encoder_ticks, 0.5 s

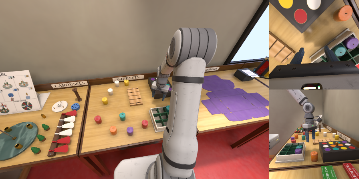R joints 13 28 113 0 40 23, 530 -110 91, -1 0 -100, -58 -81 1, 64. Torso joints 489. Base. Camera 5 139 705, 71 -10 -69, -14 -99 0
2197,2364,3330,2046,2504,2307,64,489,0,0,2048

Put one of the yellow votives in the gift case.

2070,2499,3085,2050,2611,2302,64,489,0,0,2048
